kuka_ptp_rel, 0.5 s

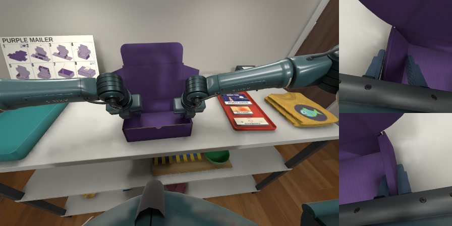R joints 105 34 -113 111 -111 66 -97, 507 -115 819, 46 1 -89, 1 -100 0, 9. L joints 97 36 -100 112 -116 74 -97, 507 102 845, 49 -4 -87, 1 -100 6, 40. Torso joints 257. Base. Head -6 42. Camera 111 -9 1192, 74 -8 -67, -10 -99 0

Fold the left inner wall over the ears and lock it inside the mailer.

R: PTP_REL {A1 -0.03, A2 -0.02, A3 -0.01, A4 -0.07, A5 0.02, A6 -0.03, A7 -0.05}
R: GRIP(6.3)
L: PTP_REL {A1 -0.56, A2 -1.07, A3 -1.64, A4 -0.54, A5 -1.81, A6 1.29, A7 0.06}
L: GRIP(24.2)
